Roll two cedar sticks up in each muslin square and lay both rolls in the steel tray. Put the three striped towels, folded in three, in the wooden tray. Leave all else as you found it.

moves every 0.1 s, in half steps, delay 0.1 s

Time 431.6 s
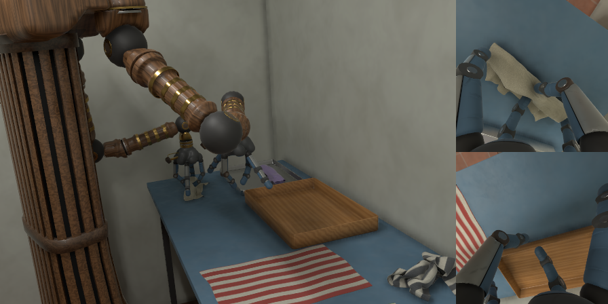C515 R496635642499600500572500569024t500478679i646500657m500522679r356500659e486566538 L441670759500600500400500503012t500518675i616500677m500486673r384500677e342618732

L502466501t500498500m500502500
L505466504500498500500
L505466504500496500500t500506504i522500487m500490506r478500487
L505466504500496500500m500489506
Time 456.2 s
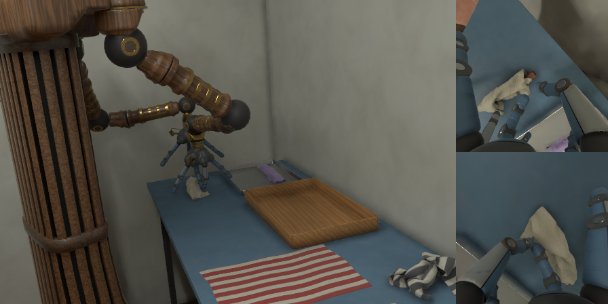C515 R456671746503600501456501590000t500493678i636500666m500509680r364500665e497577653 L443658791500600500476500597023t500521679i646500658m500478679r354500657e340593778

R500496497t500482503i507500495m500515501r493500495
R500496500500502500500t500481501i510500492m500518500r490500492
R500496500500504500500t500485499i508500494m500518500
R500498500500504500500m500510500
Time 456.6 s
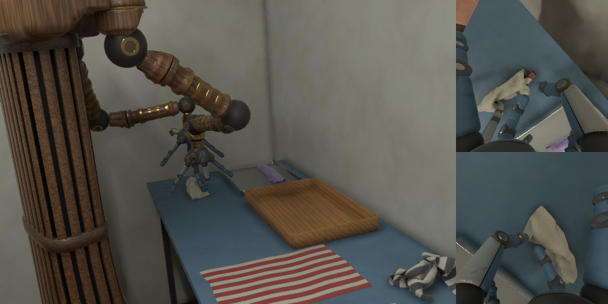C515 R456671747503600501458500591031t500474679i645500659m500524679r356500659e497577653 L443658791500600500476500597023t500521679i646500658m500478679r354500657e340593778

R501498498
R500496497500502500500
R500496497500504500500t500500501
R500498500500504500500t500501501
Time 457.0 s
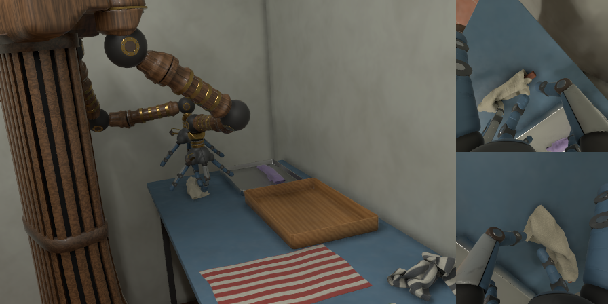C515 R456671747503600501460500592038t500471678i646500657m500529679r356500659e497577653 L443658791500600500476500597023t500521679i646500658m500478679r354500657e340593778

R500498500m500499500
R500496500500502500500t500501500
R500496500500504500500
hold
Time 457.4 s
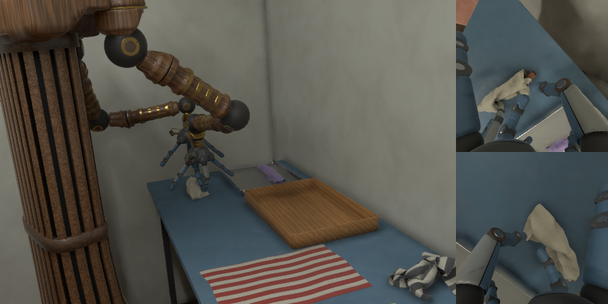C515 R456670747503600500463501593037t500472679i646500657m500528679r356500659e496577654 L443658791500600500476500597023t500521679i646500658m500478679r354500657e340593778

hold
R498506496502500501500t500501500m500499500
R495512493500500503500t500504499i499500501m500495498r499500499
R495516493499500504500t500502500i499500500m500498500r498500498
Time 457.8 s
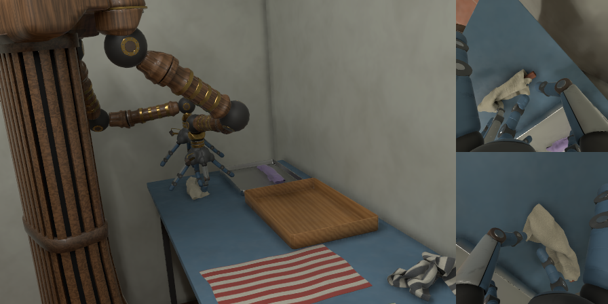C515 R456672747502600500463500593033t500473679i646500657m500526679r356500660e496578653 L443658791500600500476500597023t500521679i646500658m500478679r354500657e340593778

R495514493499500504500t500503499i499500501m500495498r499500499
R494514495500500503500t500499500i501500499m500501500r497500497
R494516495t500499500e495502503
R494516495m500502501r496500496
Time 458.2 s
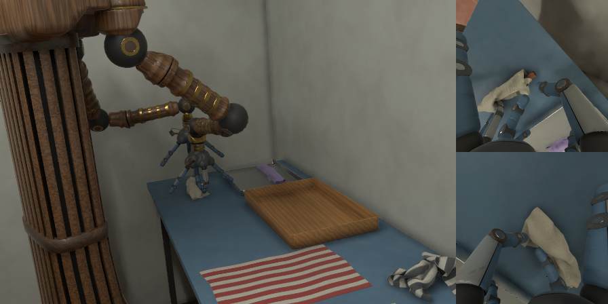C515 R455676746500600500463500593031t500474678i644500659m500525678r357500660e494580653 L443658791500600500476500597023t500521679i646500658m500478679r354500657e340593778

R495514496
R497508495r498500498
Rr497500498
R500502497r497500497
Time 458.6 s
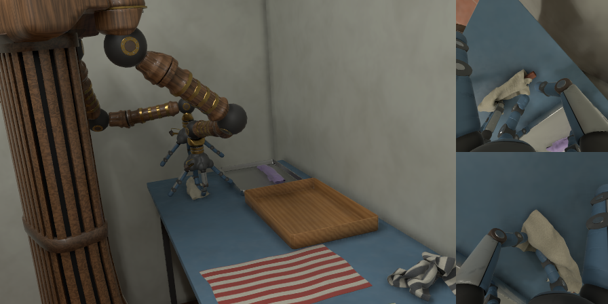C515 R454678746500600501463500593032t500474678i644500659m500525678r355500659e494580653 L443658791500600500476500597023t500521679i646500658m500478679r354500657e340593778

Rr497500497
Rt500500501r497500497
Rt500502501i502500498m500498501r498500498
Rt500504500m500496500r499500499
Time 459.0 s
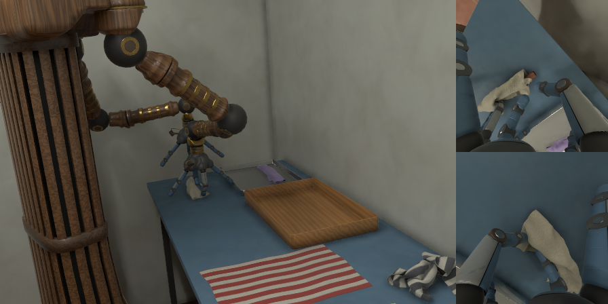C515 R454677746500600500463500593030t500475679i644500659m500525679r355500658e494580653 L443658791500600500476500597023t500521679i646500658m500478679r354500657e340593778

Rt500505500m500495500
Rt500505500m500495500
Rt500504500m500496500
Rt500504500m500496500
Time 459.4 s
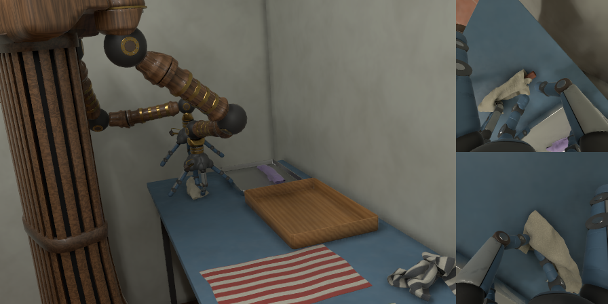C515 R454678746500600500463500593016t500482678i644500660m500518678r355500658e494580653 L443658791500600500476500597023t500521679i646500658m500478679r354500657e340593778

Rt500504500m500496500
Rt500504500m500496500
Rt500504501m500496501
Rt500504501m500496501
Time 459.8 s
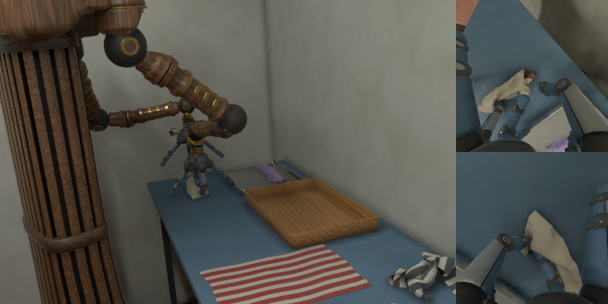C515 R454678746500600501463500593007t500487678i644500660m500514678r355500658e494580653 L443658791500600500476500597023t500521679i646500658m500478679r354500657e340593778

Rt500504500m500496500
Rt500505500m500495500
Rt500505500m500495500
Rt500504498i502500498m500495497r499500500
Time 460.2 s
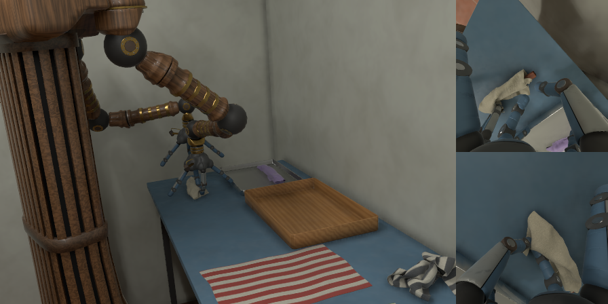C515 R454677746500600500463500593000t500491680i644500660m500511680r355500658e494580653 L443657791500600500476500597023t500521679i646500658m500478679r354500657e340593778

Rt500513492i499500500m500482489r505500504
Rt500521486i496500504m500471480r507500506
Rt500524485i493500505m500467478r509500508
Ri493500505r510500508
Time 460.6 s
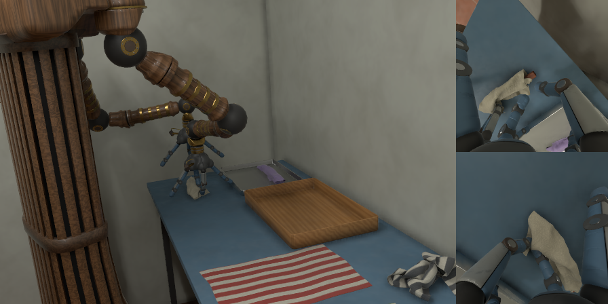C515 R454677746501600501463500593000t500491680i638500665m500510679r358500661e494580653 L443658791500600500476500597023t500521679i646500658m500478679r354500657e340593778

Ri492500506r511500508
Ri492500505r510500508
Ri493500505m500468477r509500507
Rr508500506
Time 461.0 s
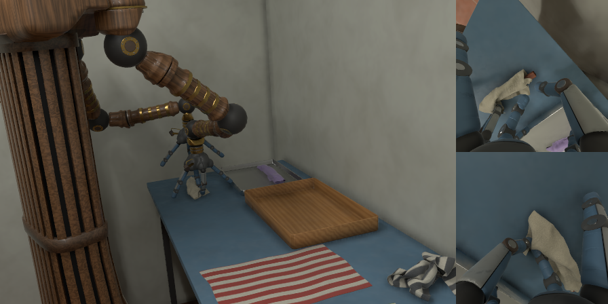C515 R454677746501600501463500593000t500491680i628500671m500510680r364500666e494580653 L443658791500600500476500597023t500521679i646500658m500478679r354500657e340593778

Ri496500502r507500505
Ri501500499r505500503
Ri502500499r505500503
Ri498500501
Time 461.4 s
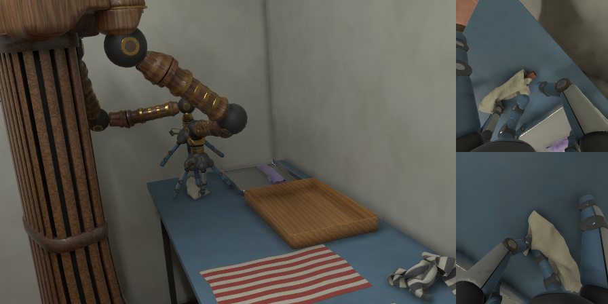C515 R454677746500600500463500593000t500491680i628500672m500510680r372500671e494580653 L443658791500600500476500597023t500521679i646500658m500478679r354500657e340593778

Ri497500501r504500502
Ri499500500r505500502
R497500495t500522486i498500501m500470479r505500502
R497492495t500521487i495500503m500472481r505500502
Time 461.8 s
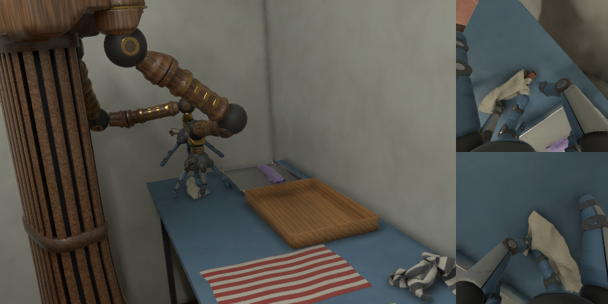C515 R454677746500600500463500593000t500491680i624500674m500510680r378500674e494580653 L443658791500600500476500597023t500521679i646500658m500478679r354500657e340593778

R498484496t500520488m500473482r506500503
R498478496t500515491m500480488r506500503
R499478494t500511494m500487492r505500502
R498480496
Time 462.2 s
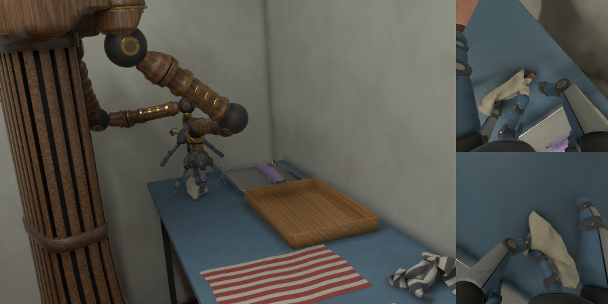C515 R454673746500600500463500593000t500491680i620500676m500510680r384500677e495579652 L443657791500600500476500597023t500521679i646500658m500478679r354500657e340593778

R498484496m500487493r501500500
Ri500500499r499500500
Rt500510495
Ri499500500
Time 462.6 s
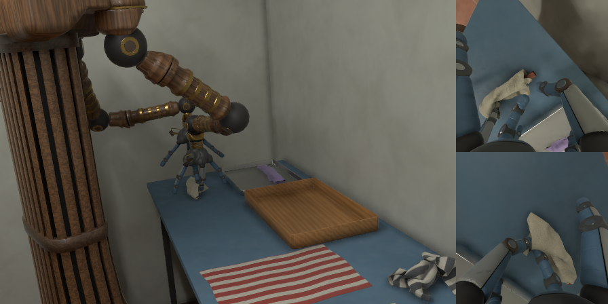C515 R453671745500600500463500593000t500491681i618500676m500511680r384500677e496579652 L443658791500600500476500597023t500521679i646500658m500478679r354500657e340593778

Ri497500501
hold
hold
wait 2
R498492496
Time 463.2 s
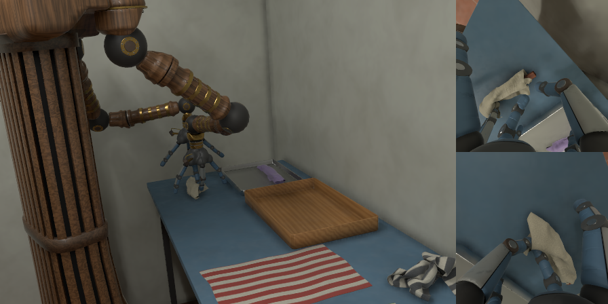C515 R453671745500600500463500593000t500491681i616500677m500511680r384500677e496579652 L443658791500600500476500597023t500521679i646500658m500478679r354500657e340593778

R497484495
R496476492500502500500m500487493
R493472489500504500500e508490499
R490472487500504500500t500509495r499500499e508490499
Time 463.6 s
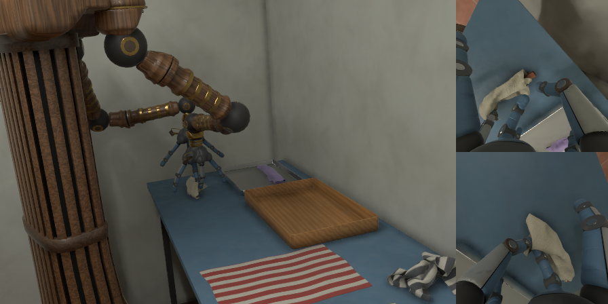C515 R453668744500600500464500593000t500491681i616500677m500511680r384500677e497578651 L443658791500600500476500597023t500521679i646500658m500478679r354500657e340593778

R487472487500504500500i501500500
R484474487500504500500r498500499
R483476486500506500500m500488493
R478480485i501500499
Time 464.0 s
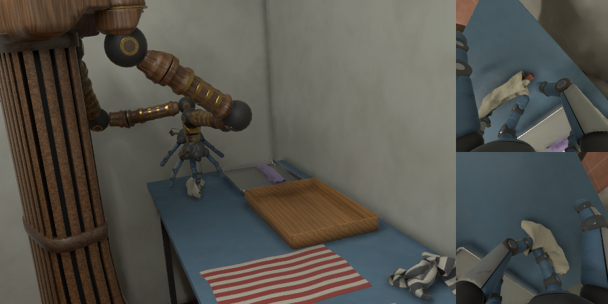C515 R450662742500600501467499594000t500491681i617500677m500511680r383500676e498577650 L443658791500600500476500597023t500521679i646500658m500478679r354500657e340593778

R477482484499504502500
R477484484499506502500
R474488484500506500500
R471492485498504499500r499500500
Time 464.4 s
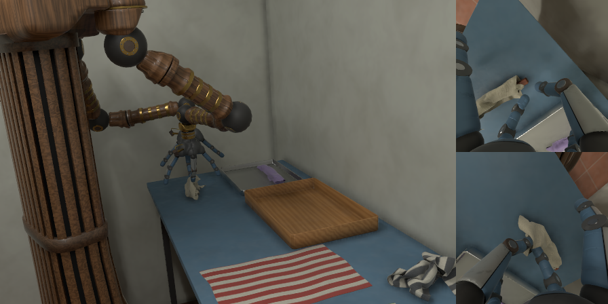C515 R445658739499600501471499596000t500491680i618500676m500511680r382500676e497579649 L443658791500600500476500597023t500521679i646500658m500478679r354500657e340593778

R470496486500504500500
R473500486500504500500e495506503
R474502484500504500500e493504505
R477502487500504500500
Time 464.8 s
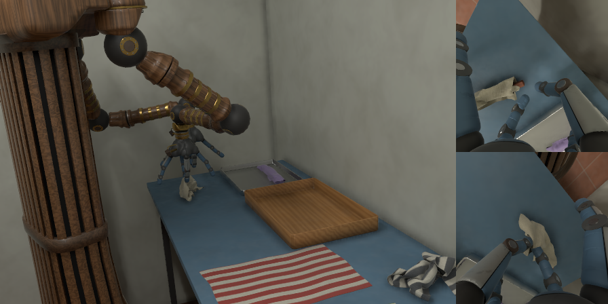C515 R438658737500600500474500597000t500491680i618500676m500511680r381500676e496580650 L443658791500600500476500597023t500521679i646500658m500478679r354500657e340593778

R482502491
Ri501500500 L500498497
R498498496
hold
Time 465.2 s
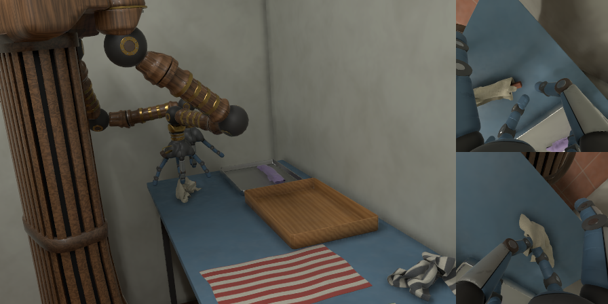C515 R435658735500600500476500597000t500491680i619500675m500511680r381500676e495581650 L443657791500600500476500597023t500521679i646500658m500478679r354500657e340593778

hold
hold
hold
hold
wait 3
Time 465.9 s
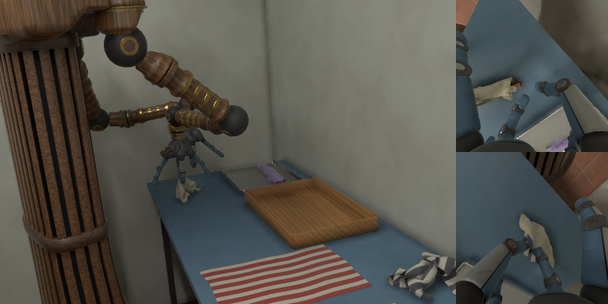C515 R435658735500600500476500597000t500491680i619500675m500511680r381500676e495581650 L443657791500600500476500597023t500521679i646500658m500478679r354500657e340593778

hold
hold
hold
hold
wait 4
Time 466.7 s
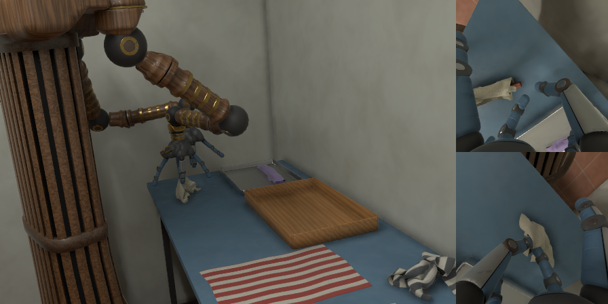C515 R435658735500600500476500597000t500491680i619500675m500511680r381500676e495581650 L443657791500600500476500597023t500521679i646500658m500478679r354500657e340593778

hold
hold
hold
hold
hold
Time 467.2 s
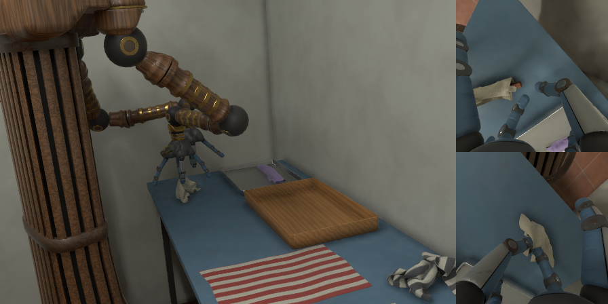C515 R435658735500600500476500597000t500491680i619500675m500511680r381500676e495581650 L443657791500600500476500597023t500521679i646500658m500478679r354500657e340593778

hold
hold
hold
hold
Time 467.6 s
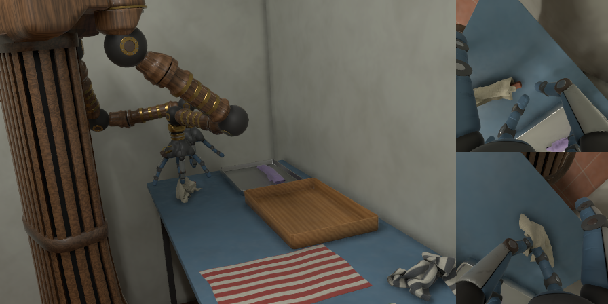C515 R435658735500600500476500597000t500491680i619500675m500511680r381500676e495581650 L443657791500600500476500597023t500521679i646500658m500478679r354500657e340593778

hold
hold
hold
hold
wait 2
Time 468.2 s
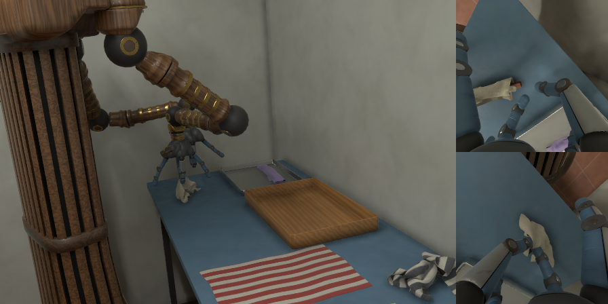C515 R435658735500600500476500597000t500491680i619500675m500511680r381500676e495581650 L443657791500600500476500597023t500521679i646500658m500478679r354500657e340593778

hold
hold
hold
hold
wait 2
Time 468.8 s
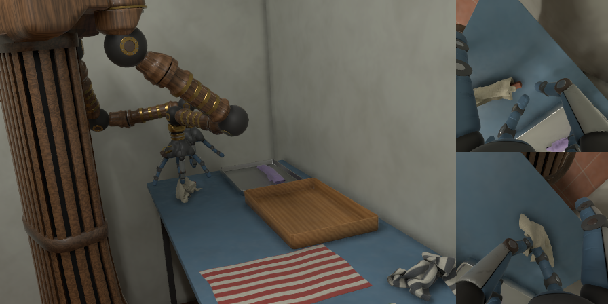C515 R435658735500600500476500597000t500491680i619500675m500511680r381500676e495581650 L443657791500600500476500597023t500521679i646500658m500478679r354500657e340593778

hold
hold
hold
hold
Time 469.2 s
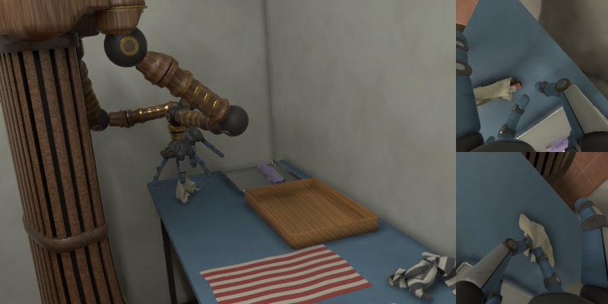C515 R435658735500600500476500597000t500491680i619500675m500511680r381500676e495581650 L443657791500600500476500597023t500521679i646500658m500478679r354500657e340593778

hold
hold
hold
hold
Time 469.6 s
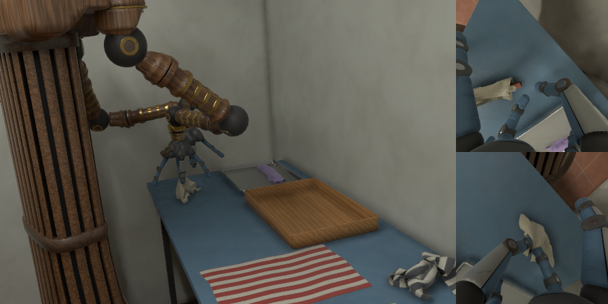C515 R435658735500600500476500597000t500491680i619500675m500511680r381500676e495581650 L443657791500600500476500597023t500521679i646500658m500478679r354500657e340593778

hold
R500494500
R502488504 L500498500
R504482508 L500498503
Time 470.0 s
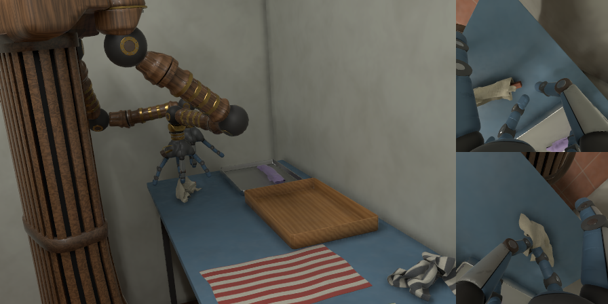C515 R436657736500600500476500597000t500491680i619500675m500511680r381500676e495581650 L443657792500600500476500597023t500521679i646500658m500478679r354500657e340593778

R502480510 L500498503
R502478510 L500498503
R502478510 L500498503
R504476511 L502498501
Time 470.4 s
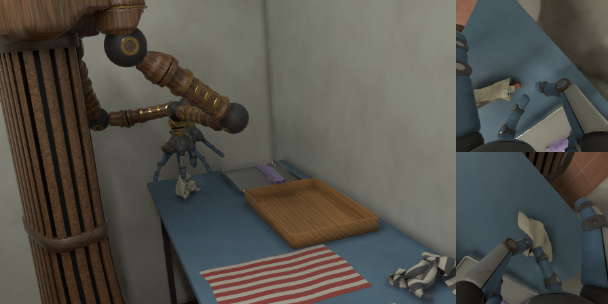C515 R436652739500600500475500597000t500491680i619500676m500511680r381500676e495579653 L444658793500600500476500597023t500521679i646500658m500478679r354500657e340592778

R504476511 L502498501
R504476508 L500496503
R504476508 L500496503
R503474505 L500498503
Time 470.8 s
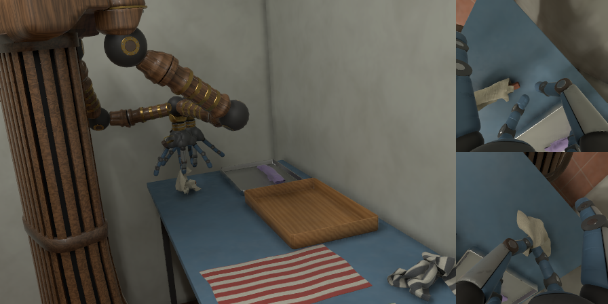C515 R437648742500600500476500597000t500491680i619500676m500511680r381500676e496577655 L444657794500600500476500597023t500521679i646500658m500478679r354500657e340592779

R502476504e507486511 L500498503
R502476504e507484511 L502498504
R502472501e505488509 L502498504
R503472500e505488507 L500498503
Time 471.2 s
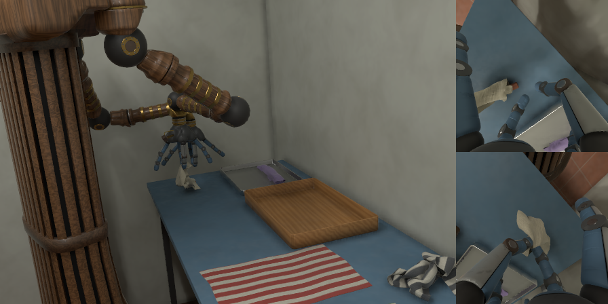C515 R438642743500600500476500597000t500491680i619500676m500511680r381500676e497574657 L444657795500600500476500597023t500521679i646500658m500478679r354500657e341592779

R503474500 L499498502
R500474500 L500498503
R500474500 L500498503
R503478500
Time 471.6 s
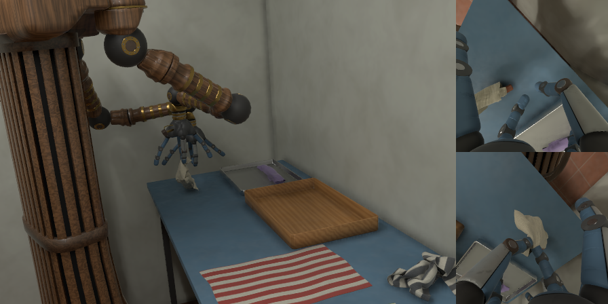C515 R438637743500600500476500597000t500491680i619500676m500511680r381500676e498572658 L444657797500600500476500597023t500521679i646500658m500478679r354500657e341591780

R501484498 L500498500
R500492497
hold
R500498497
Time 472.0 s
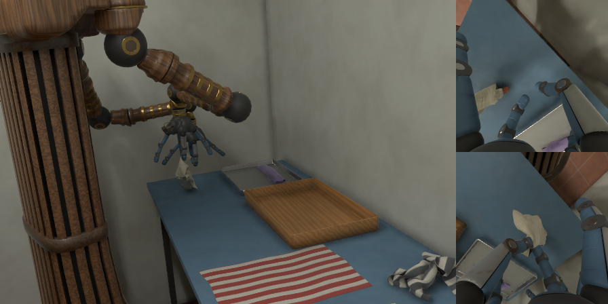C515 R438635744500600500476500597000t500491680i619500676m500511680r381500676e498571658 L445658797500600500476500597023t500521679i646500658m500478679r354500657e341591780

hold
hold
hold
hold
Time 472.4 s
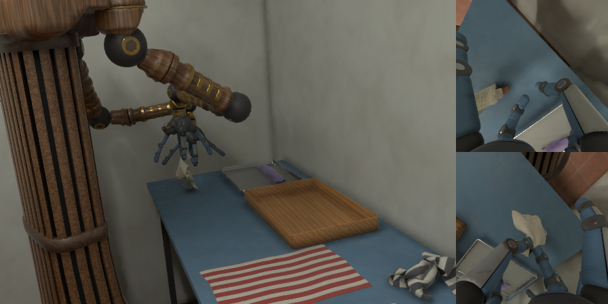C515 R438635744500600500476500597000t500491680i619500676m500511680r381500676e498571658 L445658797500600500476500597023t500521679i646500658m500478679r354500657e341591780

hold
hold
hold
hold
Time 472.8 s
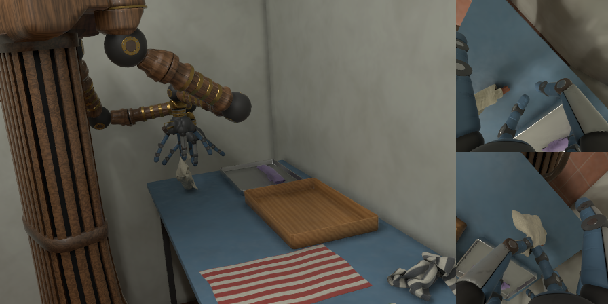C515 R438635744500600500476500597000t500491680i619500676m500511680r381500676e498571658 L445658797500600500476500597023t500521679i646500658m500478679r354500657e341591780

hold
hold
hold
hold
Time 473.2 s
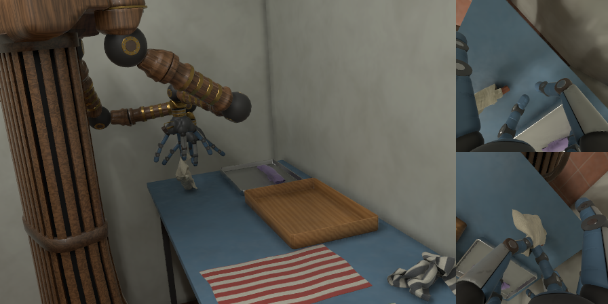C515 R438635744500600500476500597000t500491680i619500676m500511680r381500676e498571658 L445658797500600500476500597023t500521679i646500658m500478679r354500657e341591780

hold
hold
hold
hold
